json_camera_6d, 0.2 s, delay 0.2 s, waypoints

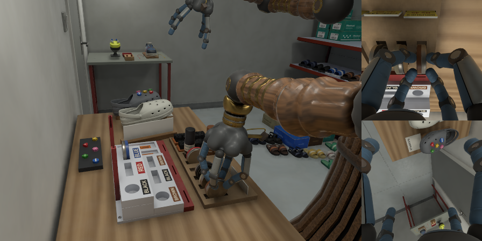R 30 -397 1190, -40 76 51, -67 -62 41, 195, tips 0 -110 179, 109 0 179, 0 109 179, -109 0 179. L 110 172 762, -16 92 36, 87 31 -39, 32, tips 0 25 179, 27 0 179, 1 -26 179, -25 0 179. Camera 531, 3 -91 -40
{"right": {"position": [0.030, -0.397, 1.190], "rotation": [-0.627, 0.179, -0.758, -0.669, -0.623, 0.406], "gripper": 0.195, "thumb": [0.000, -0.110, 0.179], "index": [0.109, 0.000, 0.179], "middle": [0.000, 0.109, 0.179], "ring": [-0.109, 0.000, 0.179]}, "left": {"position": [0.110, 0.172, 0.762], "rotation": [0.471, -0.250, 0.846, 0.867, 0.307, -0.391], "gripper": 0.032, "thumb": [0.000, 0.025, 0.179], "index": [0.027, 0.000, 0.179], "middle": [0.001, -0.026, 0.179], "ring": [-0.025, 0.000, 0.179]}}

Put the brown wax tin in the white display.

{"right": {"position": [0.030, -0.397, 1.190], "rotation": [-0.627, 0.179, -0.758, -0.669, -0.623, 0.405], "gripper": 0.195, "thumb": [0.000, -0.110, 0.179], "index": [0.109, 0.000, 0.179], "middle": [0.000, 0.109, 0.179], "ring": [-0.109, 0.000, 0.179]}, "left": {"position": [0.110, 0.172, 0.762], "rotation": [0.469, -0.260, 0.844, 0.869, 0.305, -0.389], "gripper": 0.005, "thumb": [0.000, 0.013, 0.172], "index": [0.007, 0.000, 0.168], "middle": [0.000, -0.005, 0.167], "ring": [-0.004, 0.000, 0.167]}}
